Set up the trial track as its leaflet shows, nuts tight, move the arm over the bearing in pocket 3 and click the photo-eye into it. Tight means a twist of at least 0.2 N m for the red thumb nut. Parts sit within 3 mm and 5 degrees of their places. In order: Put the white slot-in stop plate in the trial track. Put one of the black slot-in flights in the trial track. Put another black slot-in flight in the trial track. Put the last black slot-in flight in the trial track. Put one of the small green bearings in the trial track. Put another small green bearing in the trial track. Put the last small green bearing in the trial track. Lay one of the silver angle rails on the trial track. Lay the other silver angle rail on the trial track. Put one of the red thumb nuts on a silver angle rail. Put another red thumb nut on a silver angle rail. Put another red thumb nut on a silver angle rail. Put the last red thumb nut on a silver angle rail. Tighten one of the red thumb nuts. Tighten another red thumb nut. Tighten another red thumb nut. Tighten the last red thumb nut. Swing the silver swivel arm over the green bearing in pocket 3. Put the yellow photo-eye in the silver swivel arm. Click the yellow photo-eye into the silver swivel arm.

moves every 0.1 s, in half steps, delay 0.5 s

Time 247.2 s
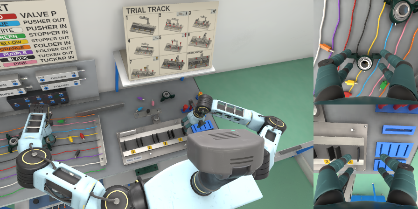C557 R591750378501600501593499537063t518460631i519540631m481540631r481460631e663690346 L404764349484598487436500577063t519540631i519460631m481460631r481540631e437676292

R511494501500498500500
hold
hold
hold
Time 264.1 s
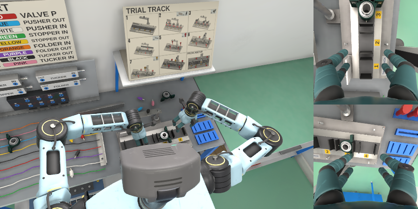C557 R569741369500600500590500543063t518460631i519540631m481540631r481460631e632679325 L517754354525597508531500405080t519548631i519452631m481452631r481548631e439678318

hold
hold
hold
hold
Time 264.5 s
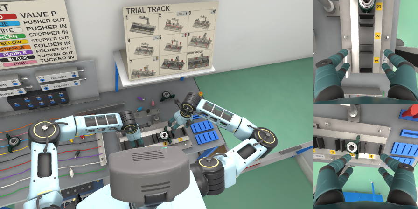C557 R568741369500600500590501543063t518460631i519540631m481540631r481460631e630679325 L516754354524597508531500405080t519548631i519452631m481452631r481548631e437678317

hold
hold
hold
hold
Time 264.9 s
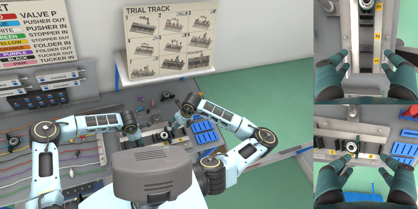C557 R567741369500600500590500543063t518460631i519540631m481540631r481460631e630679325 L515754354524597508531500405080t519548631i519452631m481452631r481548631e437678317

L465500495494480502500t500496500i500504500m500505500r500494501
L430504494488460502500
L394506493482438504500t500495500i500504500r500494500
L373508492480426504500t500495500i500504500m500505500r500496500
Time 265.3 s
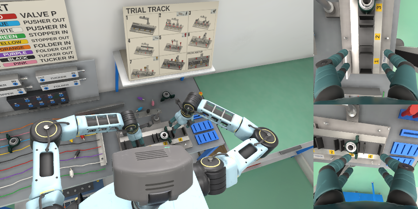C557 R567741369500600500590500543063t518460631i519540631m481540631r481460631e630679325 L516754354524597508531500405080t519548631i519452631m481452631r481548631e437678317

L362508491479418507500i500504500
L358508490479414507500t500497500i500505500m500506500r500494500
L356508491480412509500t500490499i500516498m500516498r500484498
L355508489482412508500t500497500i500504500m500504500r500496500
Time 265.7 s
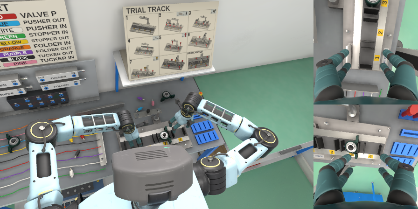C557 R568741369500600500590501543063t518460631i519540631m481540631r481460631e630679325 L508755354522597507547496412072t519544631i519456631m481456631r481543631e431678315

L355508489484412509500t500502500i500497500m500496500r500504500
L355508489484412509500e441488444
L355510489487412511500e448486446
L356510491487412511500
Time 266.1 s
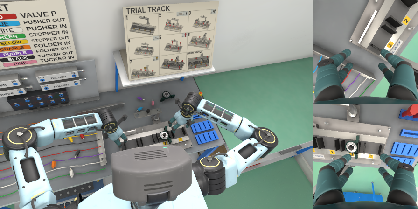C557 R567741369500600500590500543063t518460631i519540631m481540631r481460631e630679325 L485756352516599505582489443059t519538631i519463631m481464631r481536631e418677307

L356508491489412512500
L356508491489412512500
L355508489492412513500
L355510489494412513500
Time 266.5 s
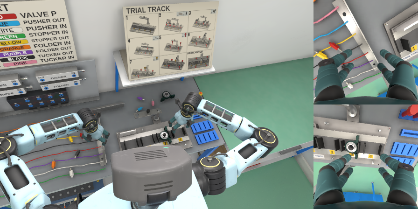C557 R567741369500600500590500543063t518460631i519540631m481540631r481460631e630679325 L462758351510599503599490489063t519540631i519461631m481461631r481539631e407675297

L355510489494412515500
L356508491496412514500
L356508491497414516500e487498475
L356508491499414517500e491496480
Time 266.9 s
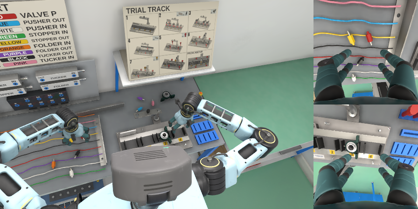C557 R567741369500600500590500543063t518460631i519540631m481540631r481460631e630679325 L436759349503600500590498543064t519540631i519460631m481460631r481539631e401674289

L356508491501414516500
L356508491504412518500
L356508491504412518500
L358508490504412520500
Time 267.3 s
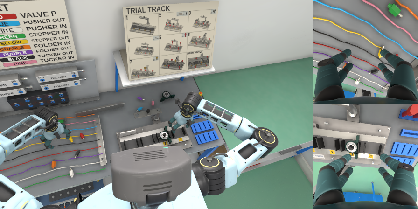C557 R567741369500600500590500543063t518460631i519540631m481540631r481460631e630679325 L416761348497600497564504577064t519540631i519460631m481460631r481539631e398674282

L358508492506414519500
L365508492509418520500
L382506493508428518500
L405504494508442516500
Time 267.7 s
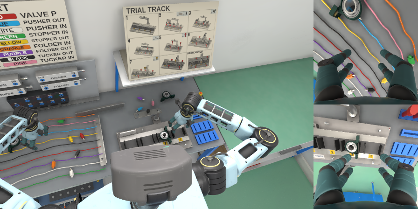C557 R567741369500600500590500543063t518460631i519540631m481540631r481460631e630678325 L392762347491599495520507598064t519540631i519460631m481460631r481539631e397675280

L439502495506464511500
hold
L489500499
hold
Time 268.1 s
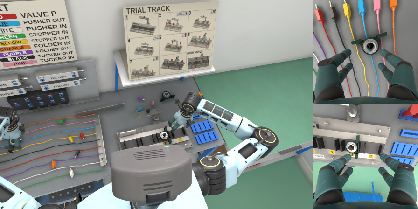C557 R567741369500600500590500543063t518460631i519540631m481540631r481460631e630678325 L370764345485598492473504596064t519540631i519460631m481460631r481539631e398678282

hold
L502498499
hold
hold
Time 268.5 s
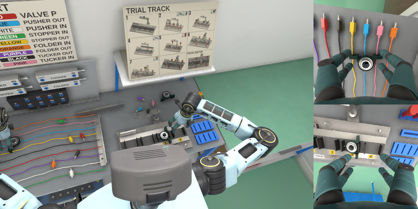C557 R567741369500600500590500543063t518460631i519540631m481540631r481460631e630678325 L362764345482598491458500591064t519540631i519460631m481460631r481539631e399679284

L504498501
hold
hold
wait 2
Re499512503 L505504496500498500500e500510500
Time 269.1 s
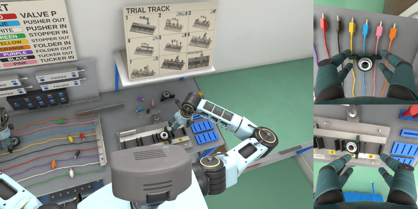C557 R567741369500600500590500543063t518460631i519540631m481540631r481460631e630678325 L362764345481598492458500591064t519540631i519460631m481460631r481539631e399679285

L507510496
L507514496
L505512496
L503518497
L501524497
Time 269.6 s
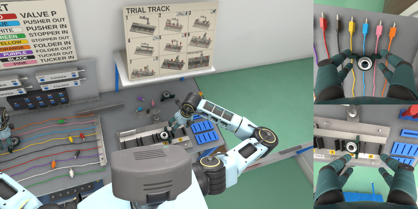C557 R567741369500600500590500543063t518460631i519540631m481540631r481460631e630679325 L363764345481598492458500591064t519540631i519460631m481460631r481539631e399680285

L501530497
L501530497
L501522497
hold
